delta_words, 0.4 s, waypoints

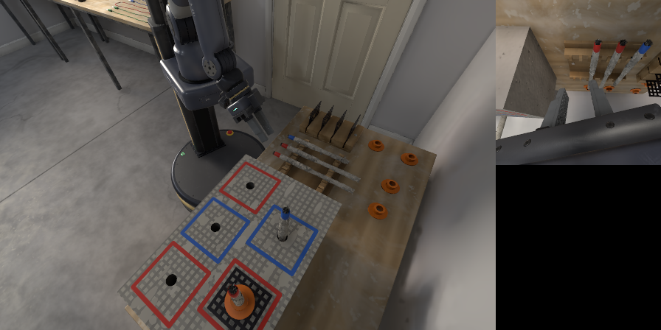R 22 468 474, 51 73 -46, 42 25 87, 34. Base. Camera 609, -5 79 61, 100 6 0

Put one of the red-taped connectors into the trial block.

R right 17 down 61 away 23 tipaway 13 cw 11 tipright 7 B500500500
